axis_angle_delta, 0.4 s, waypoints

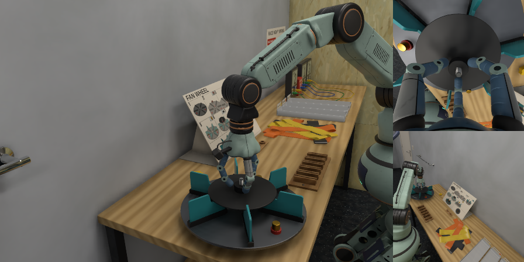R 401 456 108, 1 0 -100, 57 -82 0, 44, tips 0 -30 146, 25 14 146, -27 15 146. Base. Camera 216 1181 529, 37 -87 -34, -93 -37 -6

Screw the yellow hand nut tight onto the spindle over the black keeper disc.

position: 0.0 -0.1 3.1; gripper: 5.5; thumb: 0.0 -0.7 0.0; index: 0.8 0.4 0.0; middle: -0.6 0.3 0.0
base: 0.0 0.0 0.0
